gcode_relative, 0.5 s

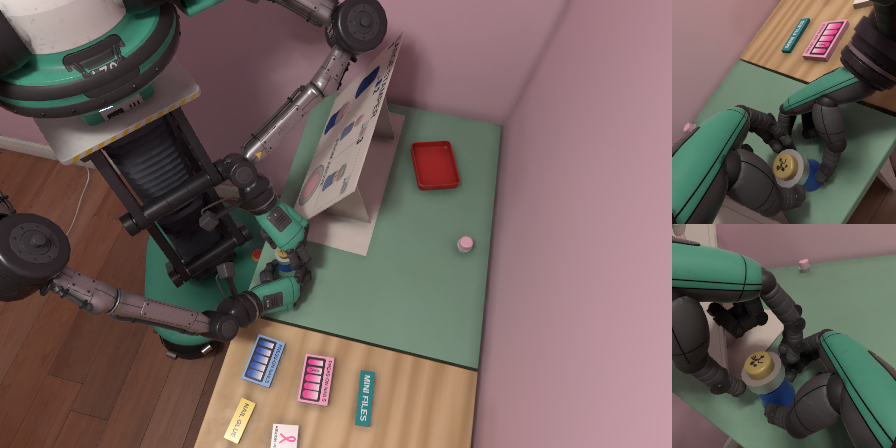R 372 104 19, -61 51 -60, 64 77 1, 31, tips 16 23 124, 25 69 126, 6 69 125, -10 43 56, -22 41 51. L 367 108 62, -1 0 -100, -98 -22 1, 46, tips 15 -16 125, 24 -77 125, 7 -78 126, -10 -40 66, -21 -39 60. Base. Camera 723 -54 939, -35 29 -89, 62 79 2

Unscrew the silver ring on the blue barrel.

T1 G91 G1 X0.0 Y0.0 Z0.0 A0.0 B0.0 C0.0 S16.0
T1 M100 (thumb) -0.8 -1.3 1.3
T1 M100 (index) 0.2 -0.1 0.2
T1 M100 (middle) -0.5 0.8 1.8
T2 G91 G1 X-0.8 Y-0.7 Z-1.5 A-0.4 B-0.4 C-53.1 S39.4
T2 M100 (thumb) -0.2 -5.6 0.0
T2 M100 (index) 0.0 5.2 0.0
T2 M100 (middle) -0.4 6.7 -0.3
